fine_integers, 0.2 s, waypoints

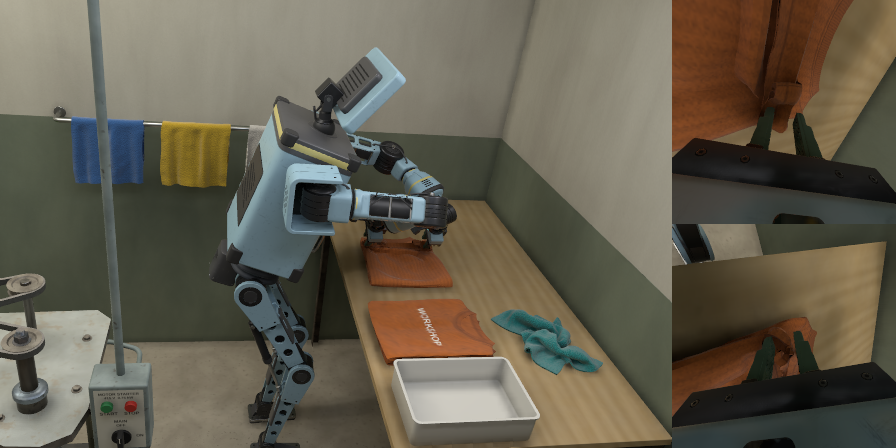R 307 125 856, -2 57 -82, 0 82 57, 28. L 532 118 853, 1 56 -83, 0 83 56, 28. Base. Camera -235 -1809 1981, 19 86 -47, 98 -15 11
30668,12489,85607,144,-29780,-9409,2757,53152,11815,85347,1,29896,9212,2767,0,0,0

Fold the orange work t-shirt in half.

30682,13001,85715,133,-29818,-9222,2759,53084,12269,85456,9,29970,9035,2769,0,-24,1
